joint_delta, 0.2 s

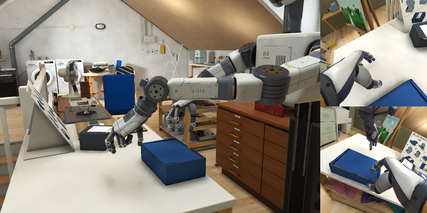R joints 58 28 -70 116 22 -80 83, 546 5 963, 17 29 -94, 98 -2 18, 44, tips 15 17 124, 24 67 126, 6 86 125, -10 40 66, -21 39 60. L joints 78 11 -74 40 75 -54 27, 775 59 952, -12 -30 -95, -99 10 9, 72, tips 15 -6 124, 24 -92 125, 6 -93 125, -10 -40 66, -22 -39 59. Torso joints 709. Base. Camera 973 883 1264, -35 -91 -22, -93 36 -3

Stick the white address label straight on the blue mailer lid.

R517531477495406460515486t500509500i500501500m500488500r500500500l500500500 L499545505563553493352476t500485500i500512500m500512500r500500500l500500500 B500500500
